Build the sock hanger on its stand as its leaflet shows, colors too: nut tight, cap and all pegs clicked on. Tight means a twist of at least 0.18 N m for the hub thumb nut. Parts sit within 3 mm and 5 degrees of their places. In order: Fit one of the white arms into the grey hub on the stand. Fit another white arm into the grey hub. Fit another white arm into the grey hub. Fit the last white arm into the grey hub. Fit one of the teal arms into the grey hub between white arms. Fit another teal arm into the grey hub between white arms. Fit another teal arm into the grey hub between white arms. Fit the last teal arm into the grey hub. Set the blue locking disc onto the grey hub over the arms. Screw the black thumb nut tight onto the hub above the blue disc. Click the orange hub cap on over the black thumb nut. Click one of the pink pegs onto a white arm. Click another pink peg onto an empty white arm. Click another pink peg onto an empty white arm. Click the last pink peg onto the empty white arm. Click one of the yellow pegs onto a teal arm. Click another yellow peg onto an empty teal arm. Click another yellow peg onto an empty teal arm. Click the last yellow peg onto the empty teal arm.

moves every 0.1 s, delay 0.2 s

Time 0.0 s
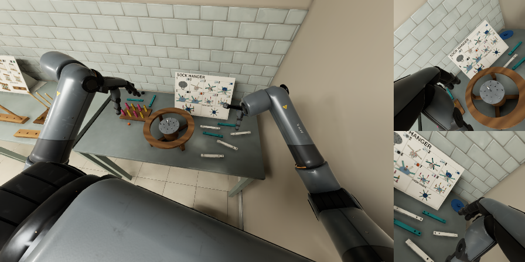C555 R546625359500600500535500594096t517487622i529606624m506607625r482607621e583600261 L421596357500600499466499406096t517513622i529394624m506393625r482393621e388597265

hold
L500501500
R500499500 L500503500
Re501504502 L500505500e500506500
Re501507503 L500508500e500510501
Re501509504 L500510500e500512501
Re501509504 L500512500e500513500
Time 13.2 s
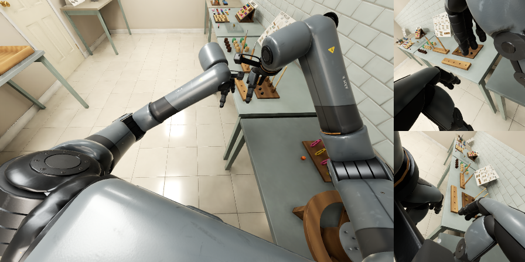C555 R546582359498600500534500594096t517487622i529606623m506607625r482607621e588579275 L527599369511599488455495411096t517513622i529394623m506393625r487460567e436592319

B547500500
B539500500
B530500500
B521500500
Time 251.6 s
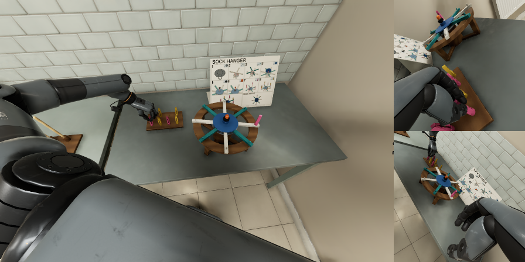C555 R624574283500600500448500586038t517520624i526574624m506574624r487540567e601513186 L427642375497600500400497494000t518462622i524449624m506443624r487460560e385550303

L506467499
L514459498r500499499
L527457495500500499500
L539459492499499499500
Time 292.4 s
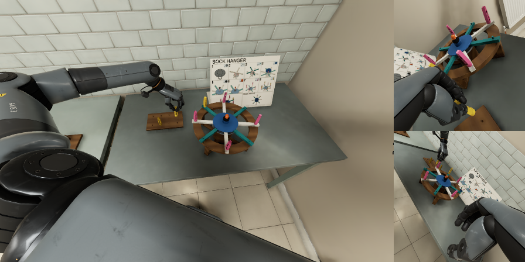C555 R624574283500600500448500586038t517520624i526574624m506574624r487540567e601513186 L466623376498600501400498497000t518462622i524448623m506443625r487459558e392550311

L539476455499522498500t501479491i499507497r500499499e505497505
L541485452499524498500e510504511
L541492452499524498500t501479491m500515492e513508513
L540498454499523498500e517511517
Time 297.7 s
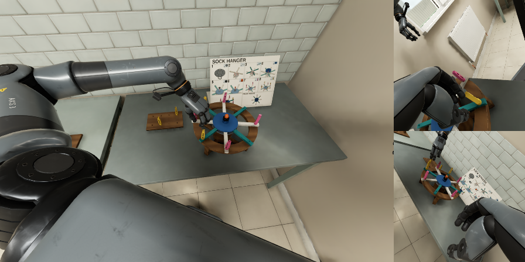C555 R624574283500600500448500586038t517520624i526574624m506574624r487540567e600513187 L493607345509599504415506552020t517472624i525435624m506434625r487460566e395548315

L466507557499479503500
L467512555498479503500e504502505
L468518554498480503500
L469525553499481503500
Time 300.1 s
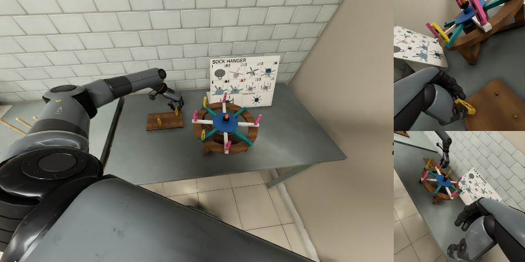C555 R624574283500600500448500586038t517520624i526574624m506574624r487540567e601513187 L462645397497600500401497487010t517466624i525439625m506439625r487460566e407565321

Lt501496499i500503499m500501499
Lt501492497i500505498m500502498r500500499
Lt501489497i500506498m500502498r500500497
Lt501491497
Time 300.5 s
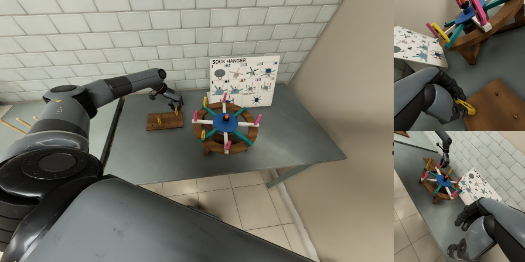C555 R624574283500600500448500586038t517520624i526574624m506574624r487540567e601513187 L462645397497600500401497487007t516466624i525441625m506442625r487460566e407565321

Lr500500497
Lt502490497i499507498m500503499r500500497
L500498500t503485495i499510497m500505498r500500497
L500495500t503482493i499512496m500506497r500500497
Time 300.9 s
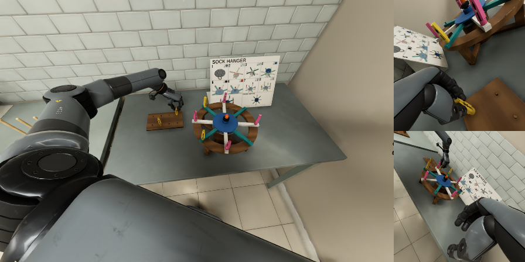C555 R624574283500600500448500586038t517520624i526574624m506574624r487540567e601513187 L462645397497600500401497487005t516464623i525441625m506443624r487460563e407565321

L500490500t504482493r500500497
L500486500i499513495r500499498
L500481500t504483494r500499498
L501475499m500504499
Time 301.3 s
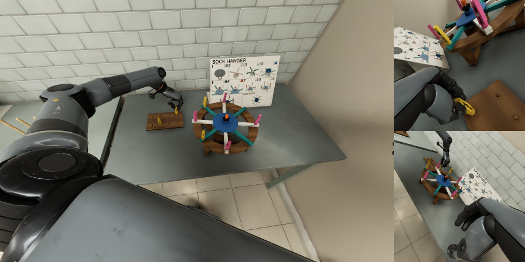C555 R624574283500600500448500586038t517520624i526574624m506574624r487540567e601513186 L462642397497600500401497487002t515462623i525441625m506446623r487460559e407564321

L508466494
L515458489500499500500t505483494r500499499e488476495
L526456480500498499500t505482493i499514495m500504498
L536459473500497499500t505479492i499515494m500505497r500498499
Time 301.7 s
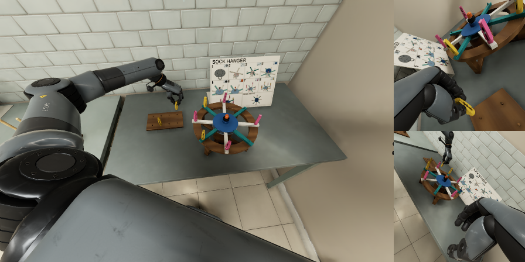C555 R624574283500600500448500586038t517520624i526574624m506574624r487540567e601513186 L464630396497600500401497487002t515462623i525441625m506446623r487459557e404559320

L543467468499497499500t506477490i499517493m500506497
L547474466499496499500t506476490
L549480465500496499500i499518493e502489501
L550483465500496498500
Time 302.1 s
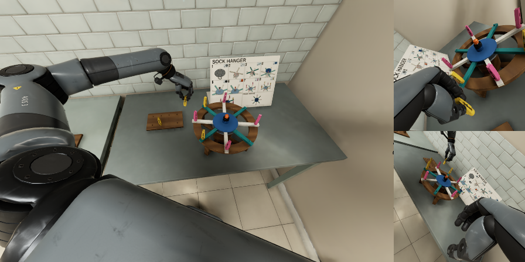C555 R624574283500600500448500586038t517520624i526574624m506574624r487540567e601513187 L481613384498600500402498483001t515461623i525441625m506447623r486457556e399549318

L551486464500496498500
L551489463500496499500
L552492462500496498500
L552495463500496498500
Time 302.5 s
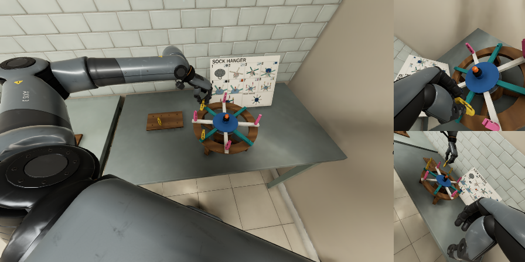C555 R624574283500600500448500586038t517520624i526574624m506574624r487540567e601513187 L503606368500600501403500477001t515461623i525441625m506447623r486457556e401547319

L551497463500496498500e528511516
L552499463500496498500e534511517
L552502463500496499500
L551505463500496499500
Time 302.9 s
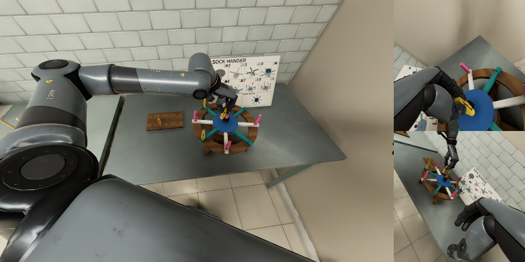C555 R624574283500600500448500586038t517520624i526574624m506574624r487540567e601514186 L526604352502600501404502471001t515461623i525441625m506447623r486457556e412551326

L547508466500496498500
L542512470501497498500t507477490i498519492m500504498
L530515479501498499500
L518516487500498499500
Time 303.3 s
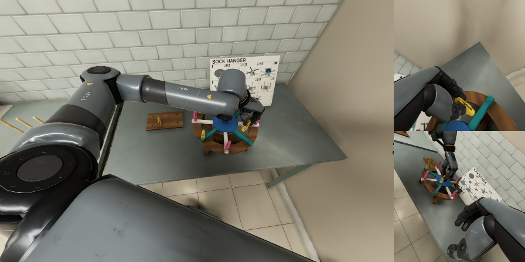C555 R624574283500600500448500586038t517520624i526574624m506574624r487540567e600513187 L547607337503600501406503465001t515461623i525441626m506447623r486457556e430558332

L507511494t506480492i498518493m500503499
L501504498t506484494i499516494m500501500
hold
Lt505484494m500501500
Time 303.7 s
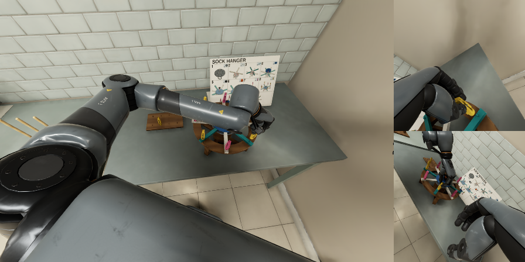C555 R624574283500600500448500586038t517520624i526574624m506574624r487540567e600513186 L555612331504600501407504463001t516461623i525441626m506447623r486457556e439564332

L499500500500500499500
L496504497499500496500
L492507496498500493500
L494507498498500495500
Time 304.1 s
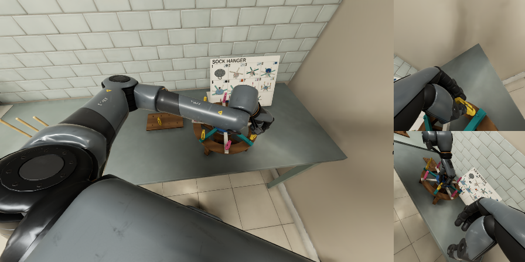C555 R624574283500600500448500586038t517520624i526574624m506574624r487540567e600513187 L554612331505600501407506463001t516461623i525441626m506446624r486457556e439565332

L499506501499500498500
L502506502
L502506502
L501505501
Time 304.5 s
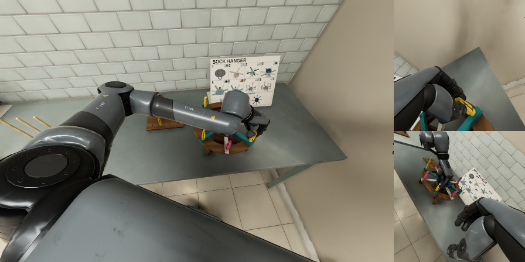C555 R624574283500600500448500586038t517520624i526574624m506574624r487540567e601513186 L553615331511599499408510463001t516461623i525441626m506446624r486457556e435569330

L500505500
L499507500t505483493i499517493
L499510499t505480492i498519492m500502499
L498514499t506478491i498520492m500503499e499503499
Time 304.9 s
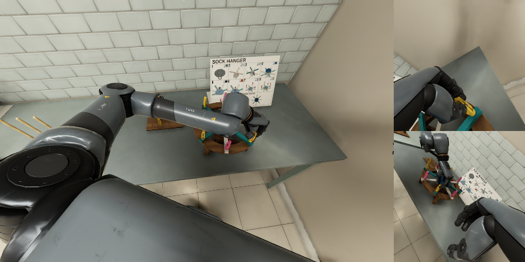C555 R624574283500600500448500586038t517520624i526574624m506574624r487540567e601513187 L554617331512599499408510463001t516461623i525440626m506446624r486457556e435570330

L498517500t506477490i498520491m500503498
L497516501
L498511501t504477490i499516494m500507496
L499506501
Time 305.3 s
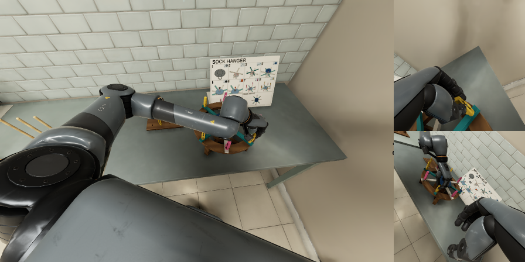C554 R624574283500600500448500586038t517520624i526574624m506574624r487540567e601513187 L554619331512599500408512463001t516461623i525440625m506447623r486457556e435571331

L499501501
L499497501
L499495500
L499495500t504481492i499516494m500506496
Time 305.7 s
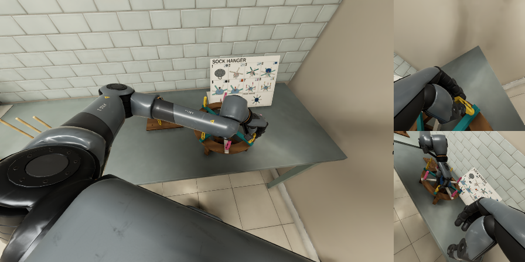C555 R624574283500600500448500586038t517520624i526574624m506574624r487540567e600513187 L553619330512599499408510463000t515460622i525439626m506447623r486457556e434570330

Lt504479491i499517494m500507496
Lt505478490i499518493
Lt505477490
hold
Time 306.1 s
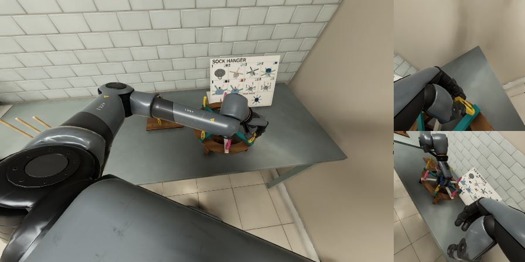C555 R624574283500600500448500586038t517520624i526574624m506574624r487540567e600513186 L553618331511599499408510463000t516460622i525439626m506447623r486457556e434569330

L499501500
L499503500t503483493i499514495m500506497
L499503500499500500500t501494498i500505499m500502499
Lt500501500i500499500m500499500
Lt500501500i500499500m500498500
Lt500502500i500499500m500498500
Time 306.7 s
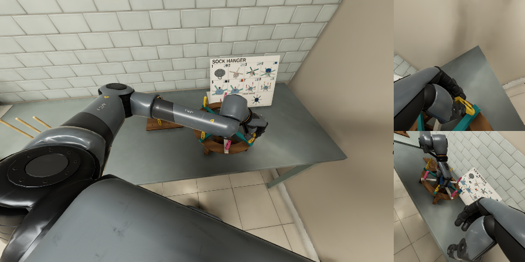C555 R624574283500600500448500586038t517520624i526574624m506574624r487540567e600513187 L553619331511599498408510463001t515460623i525439626m506447623r486457556e434570330

L500500500t500502500i500498500m500497500
Lt500506500i500496499m500493500r500501502
Lt501509501i501494499m500489501r500502505
Li500498499m500492501r500503506
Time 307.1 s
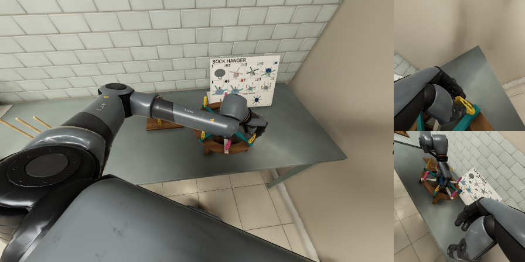C555 R624574283500600500448500586038t517520624i526574624m506574624r487540567e600513186 L553619331511599498408510463005t515463623i525436626m506445623r486457556e434570330

Lm500496501r500502506
L500498500i500503500m500500501r500501505
L500489500r500500504
L497480501
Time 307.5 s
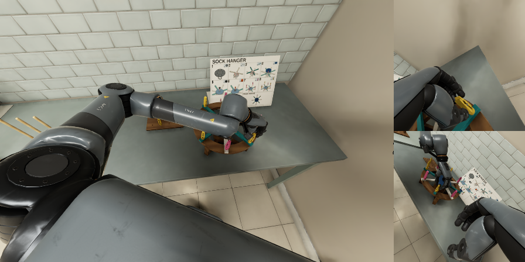C555 R624574283500600500448500586038t517520624i526574624m506574624r487540567e600513186 L553619331511599498408510463021t516471624i525433625m506435624r487460563e434570330

L486474505501501500500
L473472511500502501500
L457478517500503502500
L447485521500504502500e450470487
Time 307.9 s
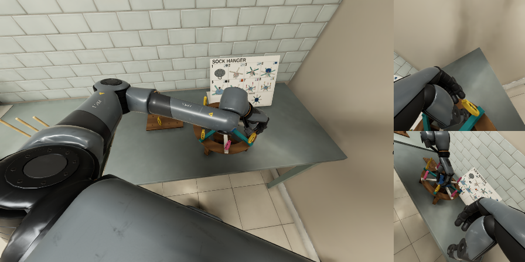C555 R624574283500600500448500586038t517520624i526574624m506574624r487540567e600513186 L550611332511599499407510464020t516472624i525435625m506435625r487460566e431565331

L442492523500504502500e449469481
L442496523500504502500e453470477
L442498523499504503500
L442500524499504503500
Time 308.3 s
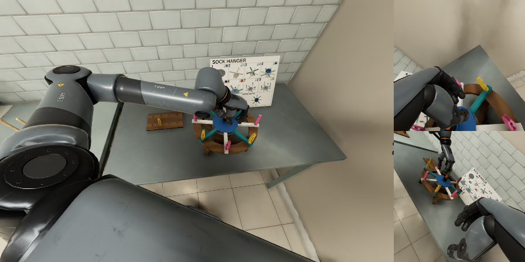C555 R624574283500600500448500586038t517520624i526574624m506574624r487540567e601513186 L529604340509600499406508468020t516472624i525435625m506435625r487460566e412553326

L442503524500504503500
L442505524500504503500
L442507524500504502500
L442509525500503502500
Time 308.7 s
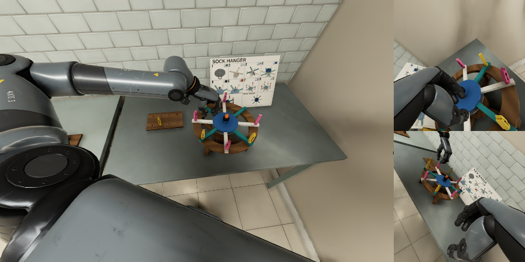C555 R624573283500600500448500586038t517520624i526574624m506574624r487540567e600513187 L504604351506600498404505474020t516472624i525435625m506435625r487460566e395542314

L443512524500503503500
L443514524500504503500
L444517523500504502500
L446520523501504502500
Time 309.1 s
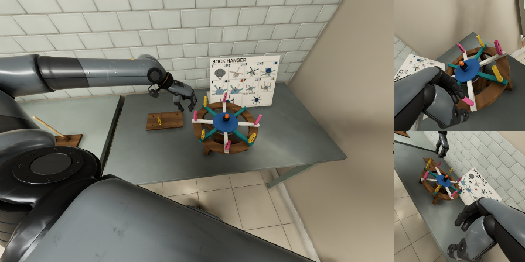C555 R624573283500600500448500586038t517520624i526574624m506574624r487540567e601513187 L478607361503600499402502479020t516472624i525435625m506435625r487460566e387537304

L448526522501504503500e499504500
L452532520500503503500e502509506
L460537517500502502500e503514508
L470540512501502501500e504516509
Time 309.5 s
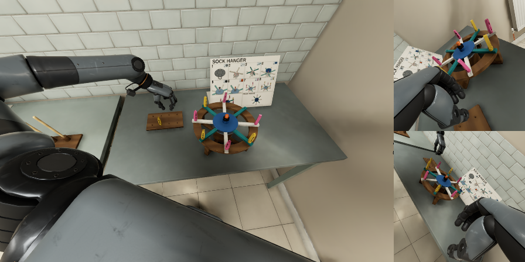C555 R624573283500600500448500586038t517520624i526574624m506574624r487540567e601513187 L454617371500600499401499485020t516472624i525435625m506435625r487460566e385537301

L482536507e504517509
L492528503500501501500
L497516501
hold
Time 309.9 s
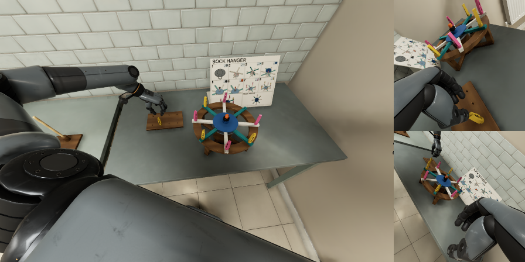C555 R624574283500600500448500586038t517520624i526574624m506574624r487540567e601513186 L441633376498600500401498488020t516472624i525435625m506435625r487460566e387544304

hold
hold
hold
hold
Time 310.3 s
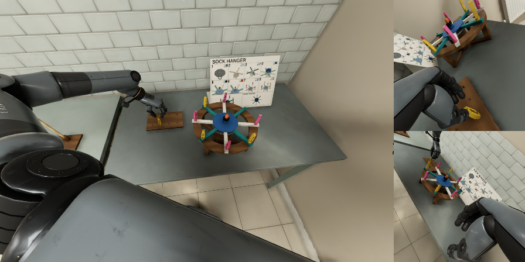C555 R624574283500600500448500586038t517520624i526574624m506574624r487540567e600513187 L440637377497600499401497488020t516472624i525435625m506435625r487460567e388546306

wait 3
L498503503500494500500
L497507505501489500500
L497511503501492500500
L499513500500497500500
